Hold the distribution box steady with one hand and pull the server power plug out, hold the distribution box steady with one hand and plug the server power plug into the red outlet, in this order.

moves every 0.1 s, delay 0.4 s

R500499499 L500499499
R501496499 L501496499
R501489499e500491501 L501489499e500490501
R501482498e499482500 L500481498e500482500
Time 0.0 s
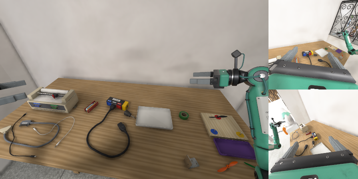C536 R569569370416528547552518583110e622623283 L395566344578510562563496422110e378637264

R500476498e499478501 L500476498e500477501
R500475498e500477502 L501475498e498477502
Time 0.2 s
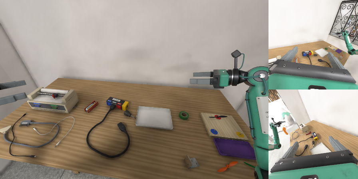C536 R569569370416528547552518583110e622623283 L395566344578510562563496422110e378637264

R500476499e500478502 L501476499e498478502
R501481499e499481500 L500481499e501481500
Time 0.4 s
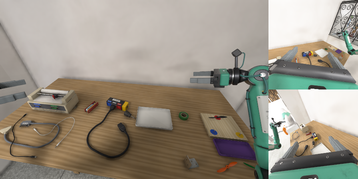C536 R569568370416528547552518583110e623622283 L395566344578510562563496422110e378636264

R501490499e498487497 L500489499e504487498
hold
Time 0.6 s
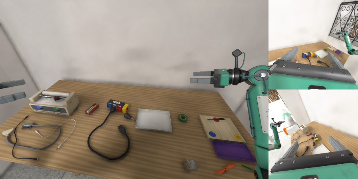C536 R569567370416528547552518583110e622623283 L395565344578510562563496422110e378638265

hold
hold
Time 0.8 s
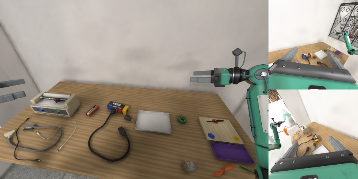C536 R569567370416528547552518583110e623623283 L395565344578511562563496422110e377637265

hold
R499499499 L501499499
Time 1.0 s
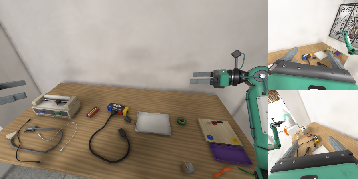C536 R569569370416528547552518583110e623623283 L395567344578510562563496422110e378637264

R495503501500500499500 L506503502499499501500
R489509504500499498494 L512509507497498503490
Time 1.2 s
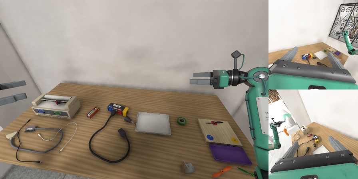C536 R569569370416528547552518583110e622623282 L395567344578510562563496422110e379637264

R479519508500498496500 L522519516493497505500
R469528512500498495491 L530528523490495507492
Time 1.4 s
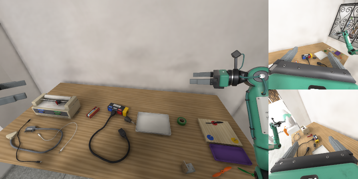C536 R569569370416528547552518583110e622623282 L395567344578510562563496422110e379637264

R465532514499498494500 L534531525490495509500
R465533514499497493496 L534531525490495509492e500499506
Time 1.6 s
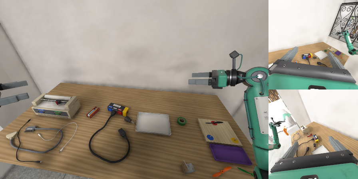C536 R568570371416529546552518583110e622623283 L396568345577512563564496423109e379637264

R465532513499497494500 L534531524489494509500e501498510
R465532513499498494495 L533532524489494509492e502496512
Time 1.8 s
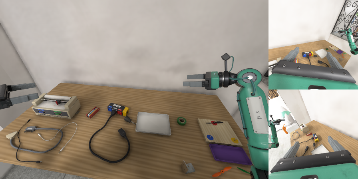C536 R562576374416532545551516584099e620624284 L402573349574520564566494425092e379637263

R466532513500498493500 L533532524490494509500e503495515
R465532513500497493496 L533533524489494508492e505496520
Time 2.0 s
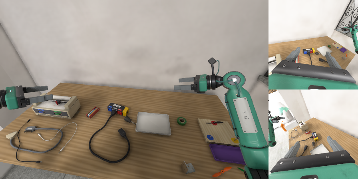C536 R554583377417536543551514585095e617625285 L409580355570530565569493428084e378637263

R466533514499498494500 L532533524489494508500e508496523
R466532514499498494495 L531533524489494509493e512496526
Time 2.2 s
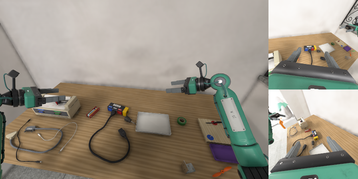C536 R546590380418540541549513586090e613626287 L417588361565540565573492432076e379637265

R466532513499498494500 L531534524489494509500e516497528
R466532513500498494496 L531534523490495509493e520498528
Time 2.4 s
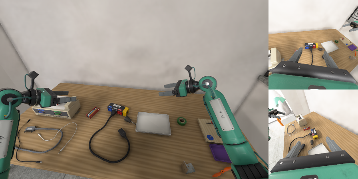C536 R538598384420545539548510587086e609627290 L424595366559549564576491436068e379636268

R466532513500497494500 L530535523490495509500e523498529
R467532514500497493500 L529536523489494509500e526498529
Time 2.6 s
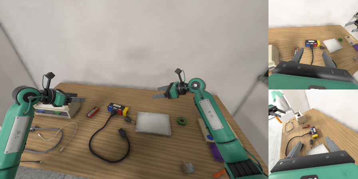C536 R530605387421549537547509588081e604628292 L431603372553558561579491440061e381635272

R467533514499498493500 L528536523489494508500e528498528
R467532513499498494500 L527537522490494508500e529497526
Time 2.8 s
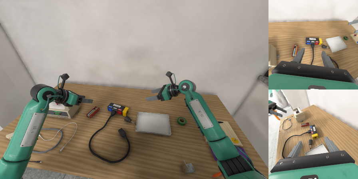C536 R523613390423553536546507589077e599628294 L438611377547566558582491444054e384634278

R467532512500498494500 L525538521490494509500e530497525
R467532512500498494500 L522539520490495509500e530496524
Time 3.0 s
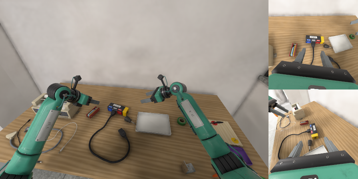C536 R517618393424555534544506590078e594628297 L443617381542572555584492447054e389634284

R470530511500498494500 L518537518490495508500
R475525509500498495500 L513533514492496507500e518492518
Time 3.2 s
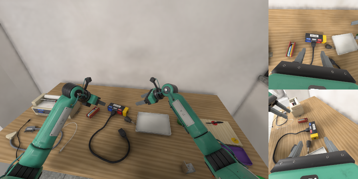C536 R507628397427561531542504591078e588627300 L450627388533581549588494452054e395634290

R484517506500499496500 L508524508495497505500e507491513
R491509503 L503514504497498502500e502492508
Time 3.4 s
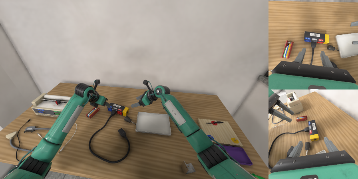C536 R502634399429563530541502591078e582626302 L454634392527585545589496455054e401633295

R496503500500500499500 L501505501e501495505
hold
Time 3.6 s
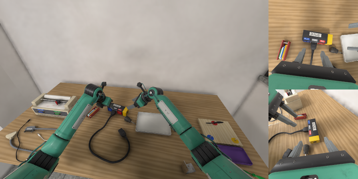C536 R493642402431567528539501592078e575625305 L459645397518591538591498460054e407632300

L501499499500500501500
hold
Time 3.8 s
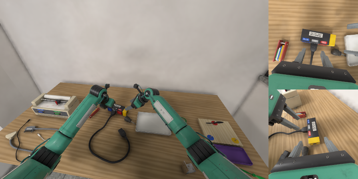C536 R490645404433569528538500592078e571623306 L461650398515592535592500461054e408630302

L501499499500500500500
hold
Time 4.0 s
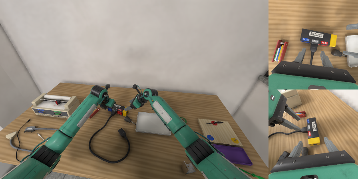C536 R489646404433569528538500592078e570623307 L461651399515593535592500462054e408629303

L501498498
R501498498 L501497498
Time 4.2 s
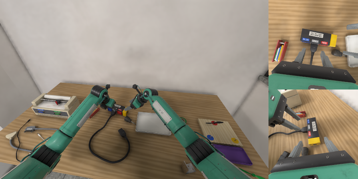C536 R489646404433569528538500592078e570623307 L461651399514593534592500462054e408629303

hold
hold
hold
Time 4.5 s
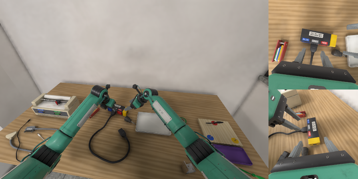C536 R489646404433569528538500592078e570623307 L461651399514593534592500462054e408629303

R498504500500500500497 L501504499500500500497
R496512501 L502510500
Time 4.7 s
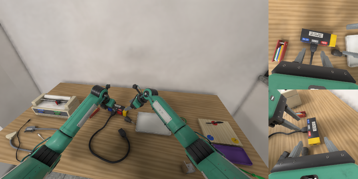C536 R489646404433569528538500592078e570623307 L461650399514593534592500462054e408629303

R493520502500500500494 L503516502500500500493
R492524502500501500493 L503519504
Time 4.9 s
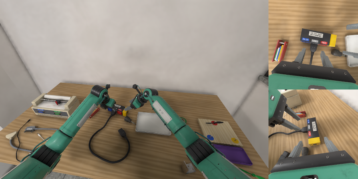C536 R489646404433569528538500592078e570623307 L461650399514593534592500462054e408629303

R493522502 L503517505
R494517502 L503512504501501500500
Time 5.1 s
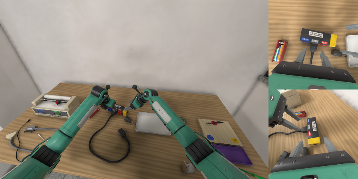C536 R489648404433569528538500592075e569623307 L461652399514593534592500462051e408629303

R496511501 L503507502
R498506500 L501505500500500500500
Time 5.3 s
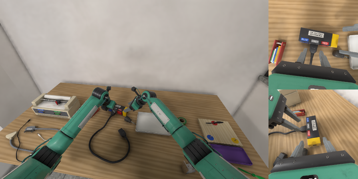C536 R487652405433569527538500593069e567623307 L461655399514593534592500462044e409630303

hold
L501499500
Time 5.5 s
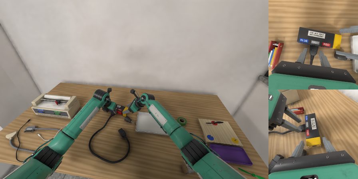C536 R485658405434569528539500592068e565623306 L462660401514593534592500462044e410631302

R501498498501500500460
R501499499501500500460
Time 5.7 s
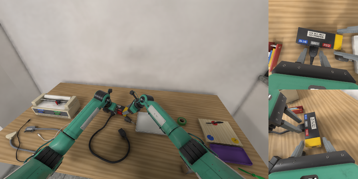C536 R484660406434569528539500592068e563623307 L462661401515593534592500461044e411631302

R501499499500500500460
R500499499500500500490
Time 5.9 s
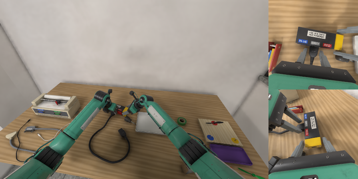C536 R484661406434569528539500592068e563623307 L462662401515593534592500461044e411631302

R500500499500500500490 L500500499
R501504498499500500490 L501505501
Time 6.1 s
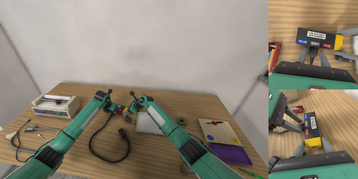C536 R484661406434569528539499592055e563623307 L462662402515593534592500461044e411631303

R501509498499500499500 L502511503
R501513498499500498500e492501499 L502510504
R501516497 L502507503
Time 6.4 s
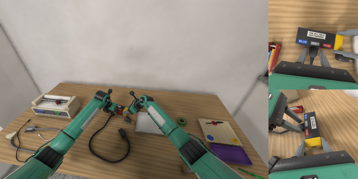C536 R484661406434569528539499592054e563624307 L462662402515593534592500461044e411631303

R501517497
hold
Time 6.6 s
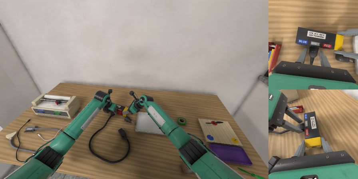C536 R484661406434569528539499592054e563623307 L462663402515593534592500461044e411631303

hold
L500500500500500500460
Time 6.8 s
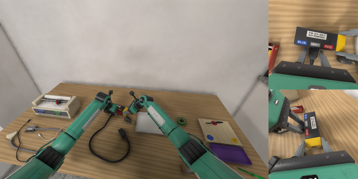C536 R484661407434569528539499592054e562624307 L463665403515593534592500461044e412631303

L500500500500500500460
L500500500500500500460
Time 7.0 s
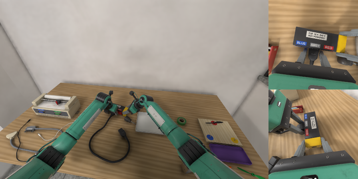C536 R484661407434569528539499592054e561624308 L463666404515593534592500461044e412631304

L500500500500500500490
L500500500500500500490
L500500500500500500490
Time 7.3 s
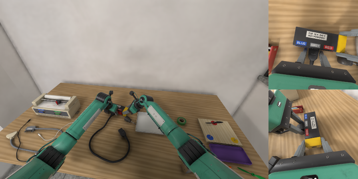C536 R484661407434569529539499592054e561624308 L463666404515593534592500461044e412631304

hold
hold
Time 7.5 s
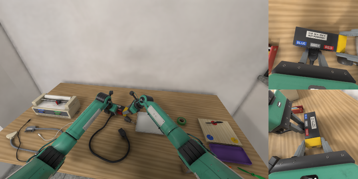C536 R484661407434569529539499592054e561624308 L463666404515593535592500461033e412631304

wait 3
L500500501
hold
hold
R503517499498502497500 L499501499499499500500
R504516501498505497500 L498501496499498501500
R505516503498507498500 L497501493498497501500
R506516504499508498500 L495501491
R507515505 L495501490
R507515506499508496500 L494501489497499501500
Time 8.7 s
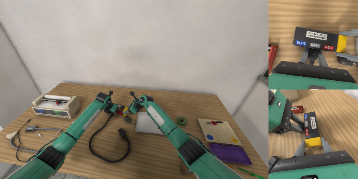C536 R484661407434569529539499592055e561624308 L463666404515593534592500461033e412631304

L494501489
L494502489498499501500
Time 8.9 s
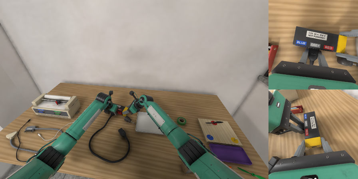C536 R484661407434569528540500592055e561624307 L463666403514593535593500463033e412632303

L494502491
R506513505500505497500 L495502494
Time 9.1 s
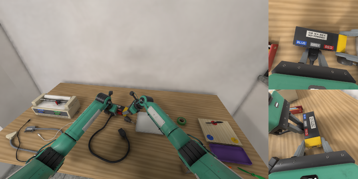C536 R484661407433569529540500592056e562624307 L463666403514593535593500463033e411632303

R503513500499500498490 L499500497e501503497
R502513498499497498490 L500499498500501500500
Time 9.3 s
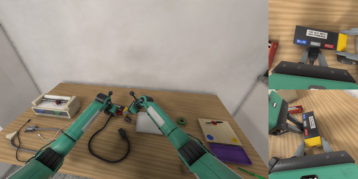C536 R484661407434569529541500591056e561624307 L462666401514593534593500464033e411632302

R502513498500497498490 L501500498
R502513498 L500500499
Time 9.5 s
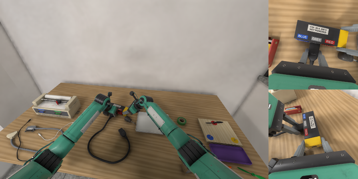C536 R485662408435570532544500590054e562624308 L461666400513593534593500464033e410633302

hold
hold
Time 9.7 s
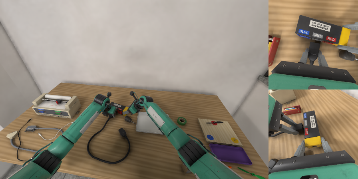C536 R485662408435570531543500590055e562624307 L461666399513593533593500464033e410634301

hold
hold
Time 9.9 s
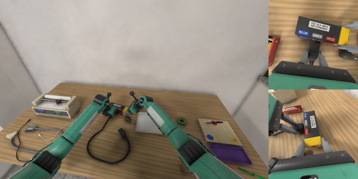C536 R484662407435569530541500591055e562624307 L460666398513593533593500463033e409634300

L505500498501501500500
L510500495501502500500
L515499493501502500500
L517499493501502499500
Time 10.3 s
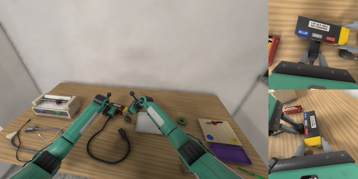C536 R484662407435569530541500591054e562624307 L460666398513593533593500463033e409634300

L515499495500502499500
L512499497500502500500
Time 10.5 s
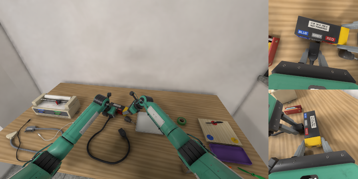C536 R484662407434569530541500591054e562624307 L461666398513593534593500463033e409634300

L509499500
L505500503
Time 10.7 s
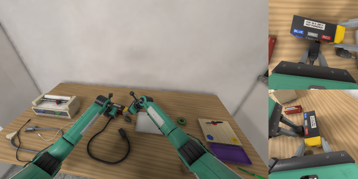C536 R484662407434569530541500591054e562624307 L464666396514593534592500461033e410635299

L503500504
L503500504
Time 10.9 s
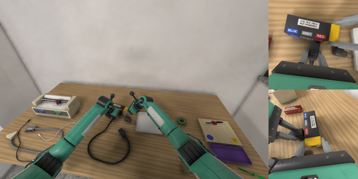C536 R484662407434569530541500591054e561624307 L467666395515593534592500460033e411635299

L502500504
L502500504
